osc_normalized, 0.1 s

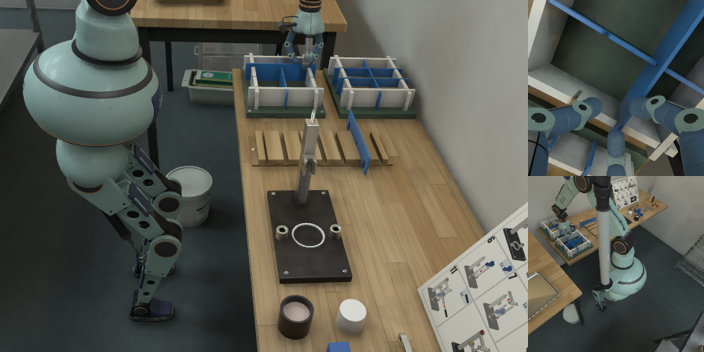R 475 104 877, 0 -7 -100, 4 100 -7, 31, tips 0 -24 147, 20 12 146, -20 12 147. Base. Camera 156 -1203 1556, 14 76 -64, 99 -12 7

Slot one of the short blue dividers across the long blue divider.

[-0.045, 0.003, 0.003, 0.000, 0.000, 0.000, 0.56, 0.000, 0.000, 0.000, 0.000, 0.000, 0.000, 0.000, 0.000, 0.000, 0.000, 0.000, 0.000]
